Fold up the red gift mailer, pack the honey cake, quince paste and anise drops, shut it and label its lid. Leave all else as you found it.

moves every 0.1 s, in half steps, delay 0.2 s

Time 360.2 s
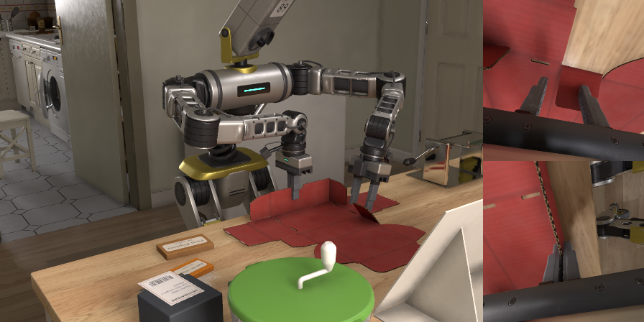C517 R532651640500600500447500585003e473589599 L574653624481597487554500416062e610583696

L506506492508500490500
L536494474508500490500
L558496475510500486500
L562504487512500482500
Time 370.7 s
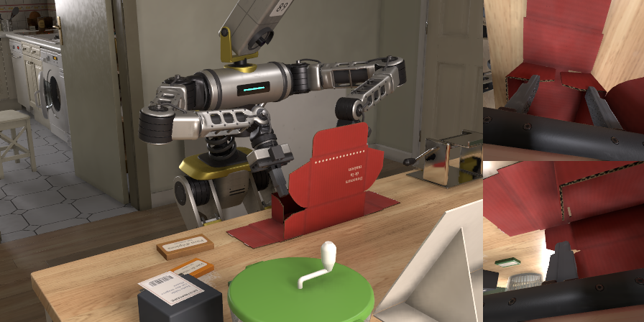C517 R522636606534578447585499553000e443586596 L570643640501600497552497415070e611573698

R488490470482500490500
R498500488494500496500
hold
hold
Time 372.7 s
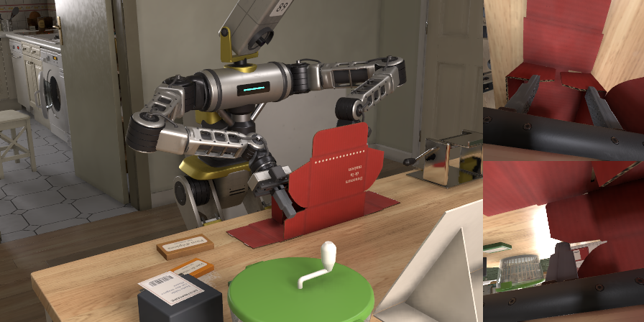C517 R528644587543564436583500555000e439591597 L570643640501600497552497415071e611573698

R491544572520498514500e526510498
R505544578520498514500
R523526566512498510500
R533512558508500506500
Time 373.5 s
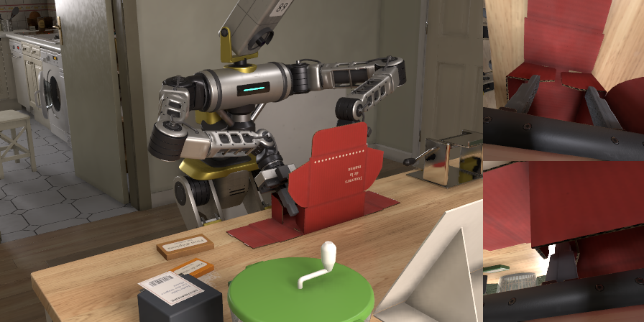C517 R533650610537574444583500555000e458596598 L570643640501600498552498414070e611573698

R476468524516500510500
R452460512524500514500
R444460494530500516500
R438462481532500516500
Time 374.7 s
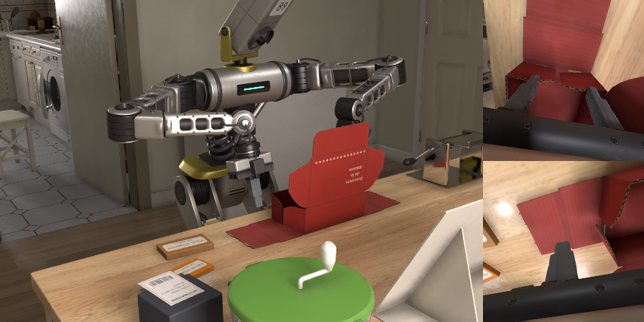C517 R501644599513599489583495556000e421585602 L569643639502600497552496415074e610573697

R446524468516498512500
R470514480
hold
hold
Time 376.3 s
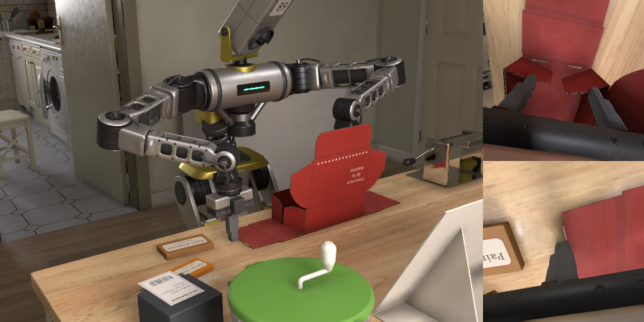C517 R490661593505600503583494555000e417590605 L568643638501600497552497414080e610573696

R514476508520500472500
R520478512520500470500
R526480516522500470500
R538480522520500470500
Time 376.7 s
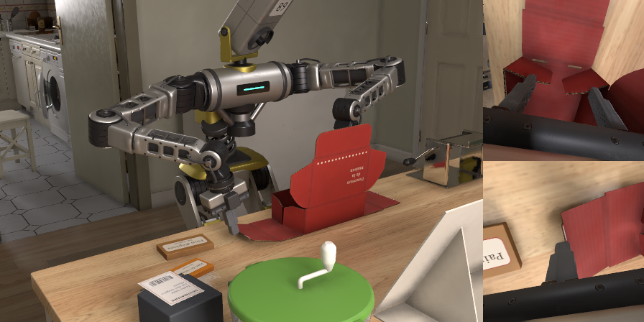C517 R491655594524596516580471553000e410589608 L568643638501600497552497414080e610573696

R548484530518500472510
R544494528514500480500e506502496
R538504524508500490524
R538512524504500496500
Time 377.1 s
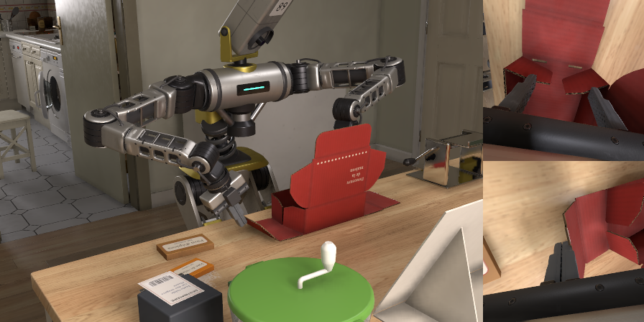C517 R498651599543586528571449548010e410590609 L568643638501600497552497414080e610573696

R544514528502498498528
R544502528
R544486528500500502525
R528466516496500506500
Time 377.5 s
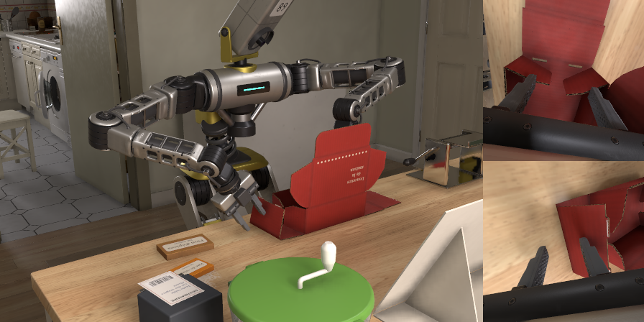C517 R506653604545584530570445547062e414591606 L568643638501600497552497414080e610573696

R508458502494500508515
R490484490496500508500
R482516484498500506479
R482528486498500504500
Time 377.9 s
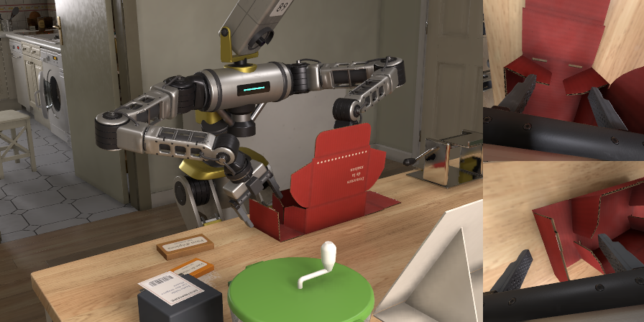C517 R510646607542586528572450548102e417589605 L568643638501600497552497414080e610573696

R486524488498500502460
R490522490498500502500
R492522490498500504473
R492522490
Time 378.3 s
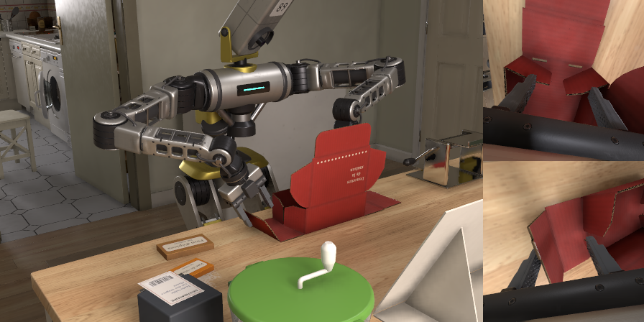C517 R506651605540588526573452549054e415590606 L568643638501600497552497414080e610573696

R492520492
R494514494500500502500
hold
hold
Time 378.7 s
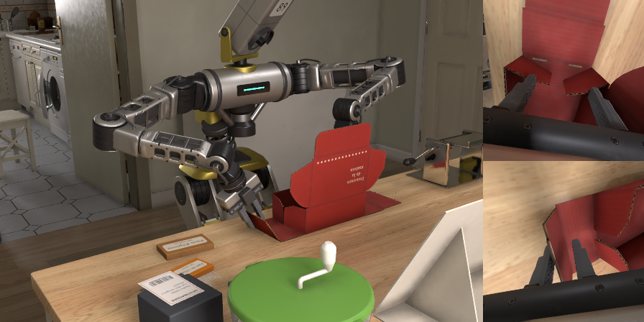C517 R504655603538589526574454549027e415591606 L568643638501600497552497414080e610573696

R502500498500500500473
hold
hold
hold
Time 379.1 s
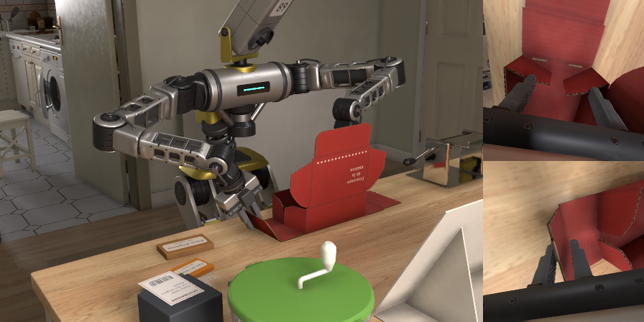C517 R505654604539588526573453549003e415591606 L568643638501600497552497414080e610573696

hold
hold
R502496498494500510500
R508488502488500518500
R512480506486500520500
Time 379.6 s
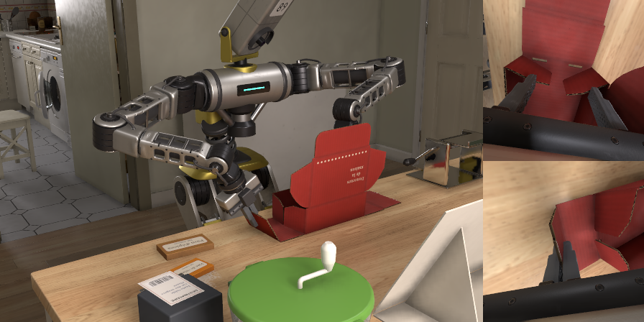C517 R505654604539589526574454549002e416591605 L568643638501600497552497414080e610573696

R514476508488500520500e538480480
R518472510486500522500
R522468512484500524500
R526466516484498524500
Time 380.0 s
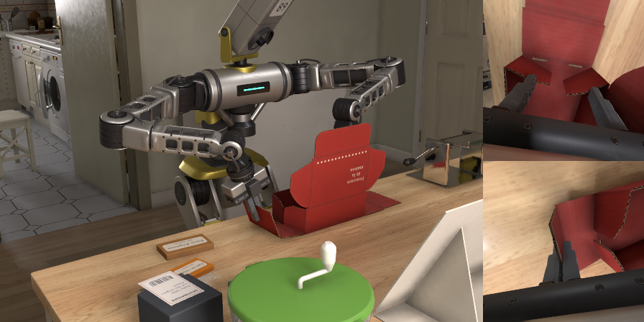C517 R507650605523596515580472553002e424587601 L568643638501600497552497414080e610573696

R532466520484498524500
R538466524486500524500
R540468526486500522500 L500534506504500502500
R540478526486500522500 L500534508
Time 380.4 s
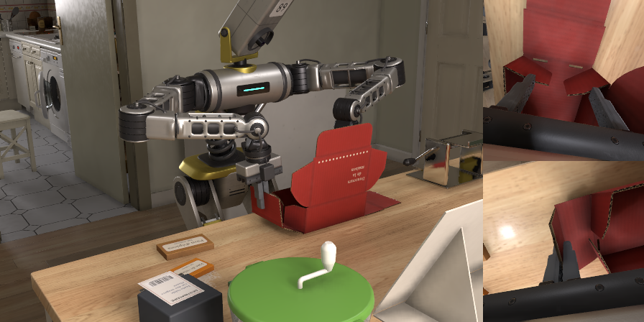C517 R511642608502600501583497555002e441582596 L568643638501600498552498414080e610573696

R538486524488498518500
R528496516498498504500
R514504508508500490527
R508508502512500484500
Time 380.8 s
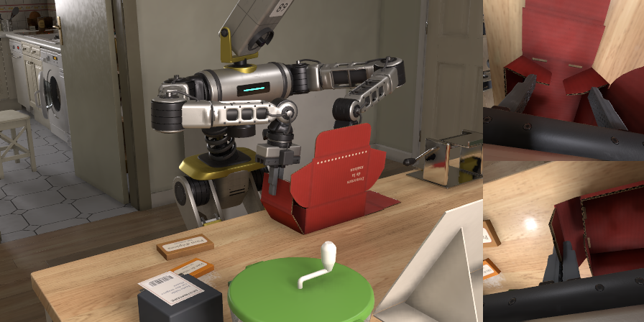C517 R518637612486599491582517554002e457578596 L568643638501600497552497414080e610573696

R506512502514500482540
R504518500518500476540
R498524496520500470540
R496524494522500470540
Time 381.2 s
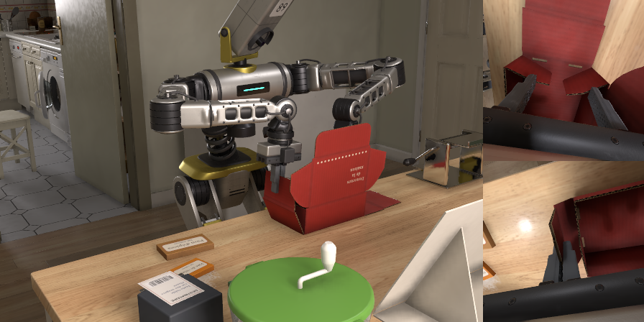C517 R518636612496600497583505555002e449581596 L568643638501600497552497414080e610573696

R494518494522498470540e426518511
R494520494520498470540e430516515
R494522494520500472524e432526519
R494522494520500472500e440528521
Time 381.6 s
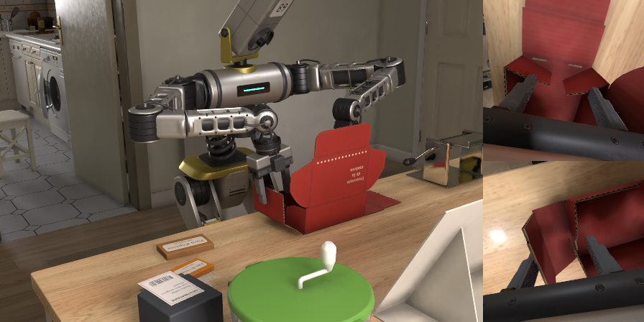C517 R517641612518598513581478554093e434586598 L568643638501600497552497414080e610574696

R496526494520500472504e446522520
R498526496520500472500e454522520
R504524498518502474500
R518518508516502476500
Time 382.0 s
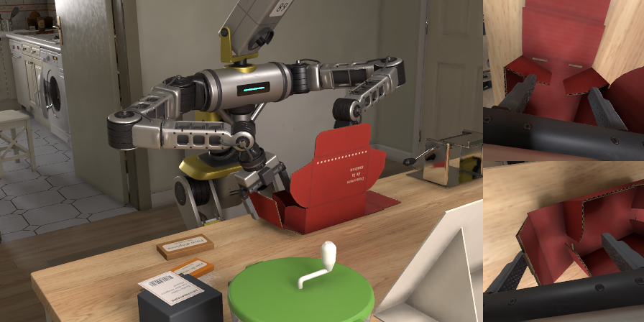C517 R516646611538589526573454549110e422591602 L568643638501600497552497414080e610573696

R532506518514500480500
R530480516516500476500
R520458510520500472500
R518446510522500470500
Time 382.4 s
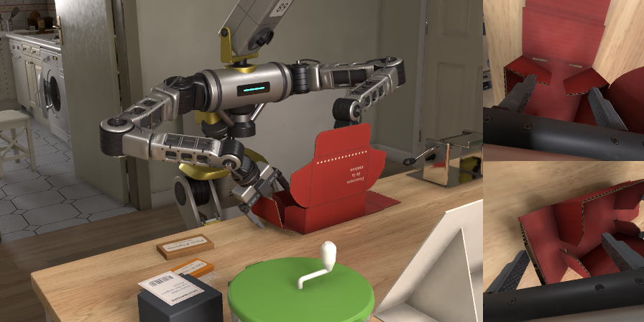C517 R520648613553577536564436543110e420595604 L568643638501600497552497414080e610573696

R526446516522500470500
R532460520520500472500
R536476522516500476490
R524504514
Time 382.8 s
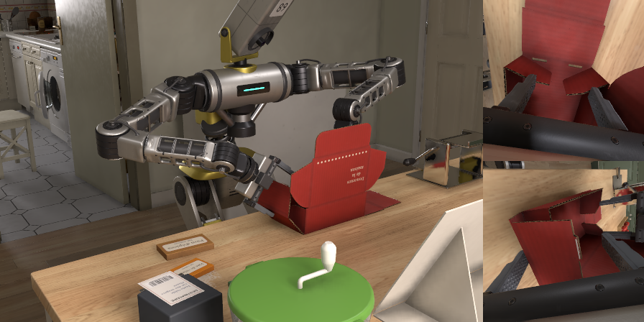C517 R524637616569557546547418531110e417598606 L568643638501600497552497414080e610573696

R506526502498500504467 L500534510506500504491
R500532498488500518500
R506524504484498526492
R510520504480500530500e536472478
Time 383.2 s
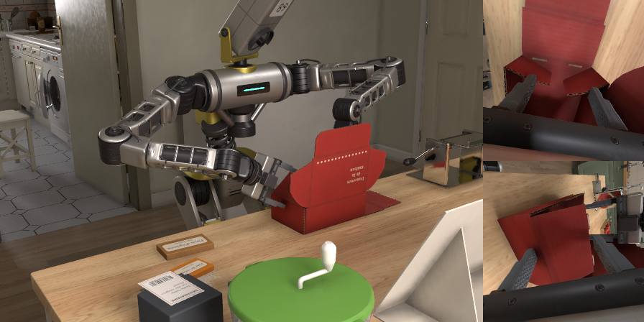C517 R527638618571553547544415529067e419599606 L568644638501600497552497414070e610574696

R510520504480500532500e542470476
R508520504480500532500
R508520504478500532496 L502530506
R508520504478500532500
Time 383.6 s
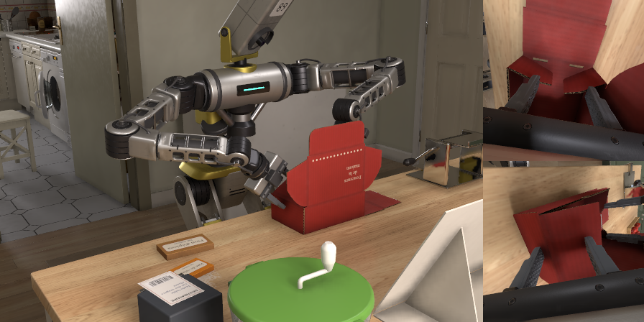C517 R528642619556573538561432541063e427593601 L568644638501600497552497414070e610574696

R510520504480500532500
R508520504480500532500
R508518504478500532500
R510518502476500528500
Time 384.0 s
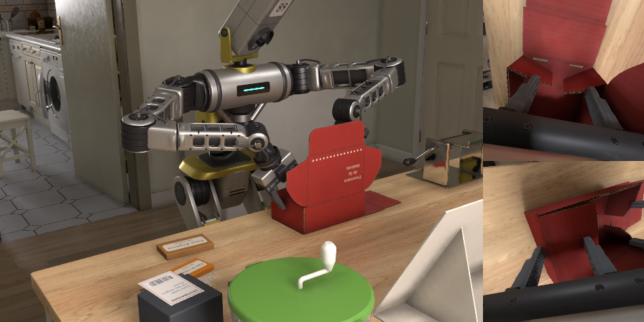C517 R529645619537590524575456550060e440589597 L568644638501600497552497414070e610574696

R510528498474502528496
R510530496472502526500
R510526492470502520494e562484501
R514524486470502508500e548486504
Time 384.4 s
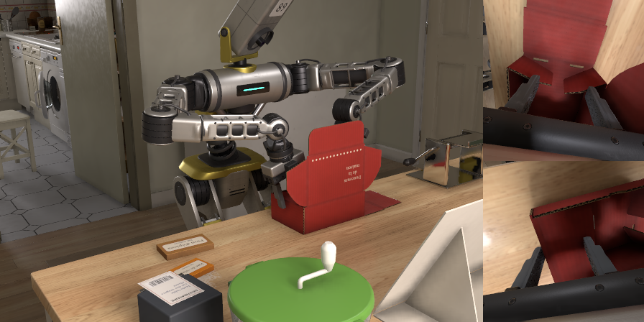C517 R529647619516599506582484555057e454585596 L568644638501600497552497414071e610574696

R516522480470502496495
R516520476468500484500
R516520472468500478492 L502532504506500502500
R514522470470500474500
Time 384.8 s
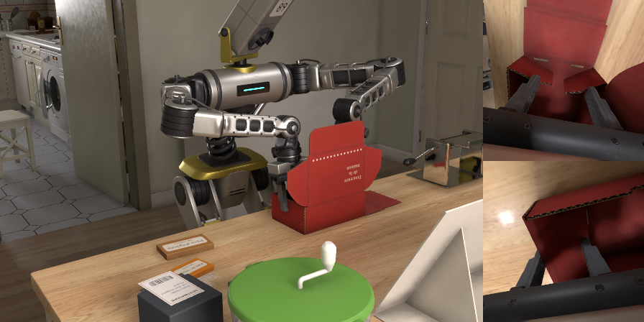C517 R530651617510598484583501555051e461582596 L568644638501600498552498415070e610574696

R514522470470500474493
R510518468468500476500
R508514468470500478494
R498506474480500488500
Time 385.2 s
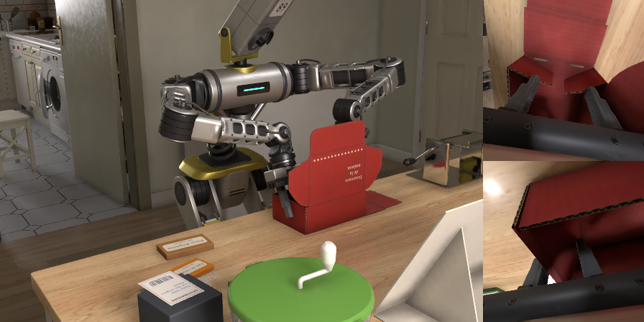C517 R532654611526589462583500556038e459586596 L568644638502600498552498415071e610574696

R492500482492502496484e488496498
R492496488e490490498
R492494488e492490498
R494494490
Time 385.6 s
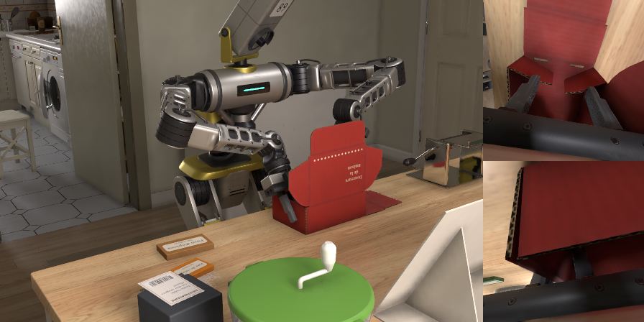C517 R532654608534581452583498556021e456587596 L568644638501600498552498415070e610573696

R496496490
R496498490498502502491
R496498490498502502491
R500498496498500502495
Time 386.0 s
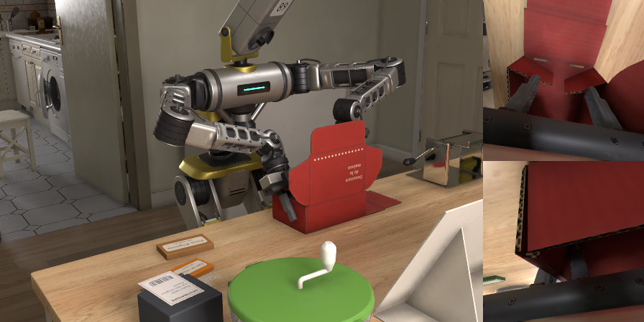C517 R532654607533581452583499556014e456586596 L568644638501600498552498415070e610573696

R500498496498500502495
R500500496500502500495
hold
R502498496
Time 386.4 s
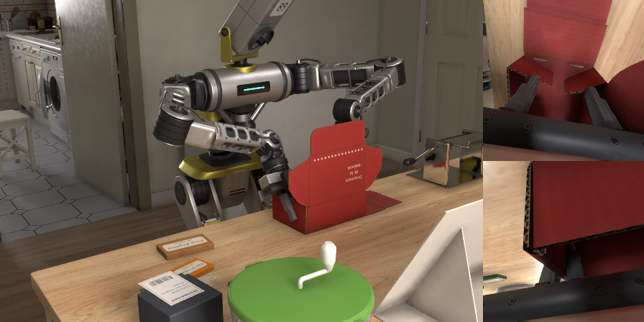C517 R531654607533581452583500556009e456586596 L568644638501600498552498415070e610573696

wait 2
R502506496500500500507
R502516496
R502522496 L500530506
R502532498
R502538498502502500500
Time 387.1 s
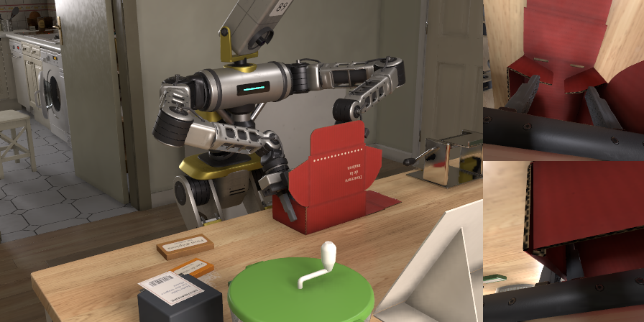C517 R531654607533581451583500556009e456587596 L568644638501600498552498415070e610573695

R502538498
R500534498502500500507
hold
hold
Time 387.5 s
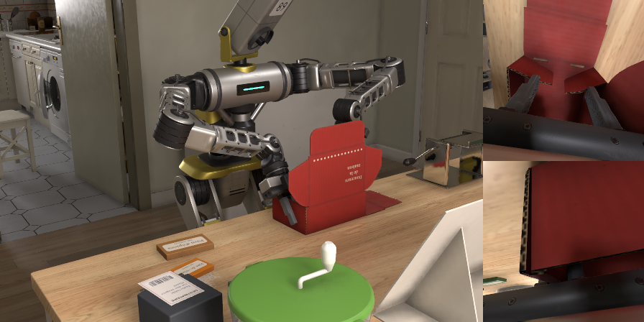C517 R531656607533581451583500556010e456588596 L568644638501600498552498415070e610573695

hold
hold
hold
R502528498498500500490 L500502508504492504500
R502526498 L500476512504482504500
